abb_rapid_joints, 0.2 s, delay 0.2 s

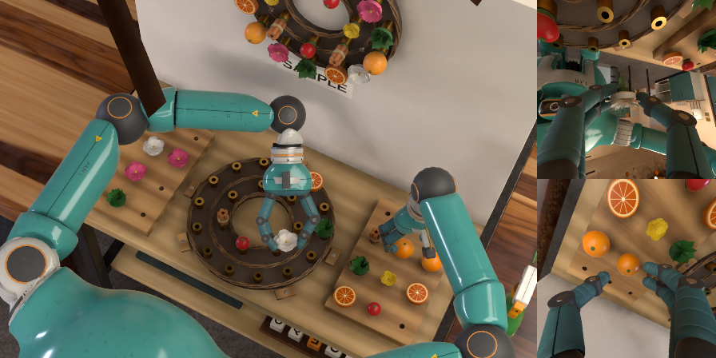R joints 123 84 -88 101 105 -80 -88, 540 -287 907, 8 7 -99, -64 77 0, 46, tips 0 -32 145, 12 31 147, -12 30 146. L joints 120 35 -80 72 -29 85 -7, 408 -96 945, -70 -41 -58, 44 -89 10, 28, tips 0 21 145, 12 -21 147, -12 -26 147. Torso joints 366. Base. Camera -286 -397 2428, 46 23 -86, 47 -88 2
T_ROB_R: MoveAbsJ [122.7,84.1,-88.4,100.6,104.6,-80.2,-87.7], vmax, fine, tool0;
T_ROB_R: g_MoveTo 45.5;
T_ROB_R: Set_thumb [0.0,-32.0,145.3];
T_ROB_R: Set_index [11.5,30.8,146.7];
T_ROB_R: Set_middle [-11.5,30.4,146.1];
T_ROB_L: MoveAbsJ [119.7,34.7,-80.4,72.3,-29.3,85.4,-7.3], vmax, fine, tool0;
T_ROB_L: g_MoveTo 27.6;
T_ROB_L: Set_thumb [0.0,21.5,145.0];
T_ROB_L: Set_index [11.5,-20.6,146.7];
T_ROB_L: Set_middle [-11.5,-25.8,146.9];
Set_torso [365.7];
Set_base [0.0,0.0,0.0];

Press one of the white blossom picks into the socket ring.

T_ROB_R: MoveAbsJ [122.7,84.1,-88.4,100.6,104.6,-80.1,-87.8], vmax, fine, tool0;
T_ROB_R: g_MoveTo 45.2;
T_ROB_R: Set_thumb [0.0,-31.2,145.6];
T_ROB_R: Set_index [11.5,30.7,146.8];
T_ROB_R: Set_middle [-11.5,30.6,146.1];
T_ROB_L: MoveAbsJ [114.7,31.9,-81.3,72.6,-31.6,81.7,-10.2], vmax, fine, tool0;
T_ROB_L: g_MoveTo 12.9;
T_ROB_L: Set_thumb [0.0,19.4,144.0];
T_ROB_L: Set_index [11.5,-19.0,146.4];
T_ROB_L: Set_middle [-11.5,-22.7,145.6];
